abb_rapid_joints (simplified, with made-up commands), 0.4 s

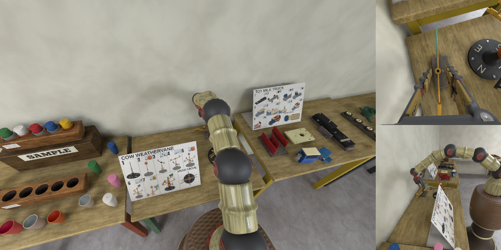R joints 13 56 17 52 -28 61 -66, 747 -279 860, -15 -39 -91, -93 36 0, 38. Torso joints 250. Base. Camera 57 162 1740, 63 -22 -74, -33 -94 0
MoveAbsJ [12.7,56.4,17.4,52.3,-28.4,60.7,-66.2], v10, fine, tool0;
g_MoveTo 38.3;
Set_torso [249.8];
Set_base [0.0,0.0,0.0];

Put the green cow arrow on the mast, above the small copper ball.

MoveAbsJ [13.0,58.3,17.9,51.4,-29.0,58.8,-65.1], v80, fine, tool0;
g_MoveTo 9.3;
Set_base [0.1,0.1,0.0];
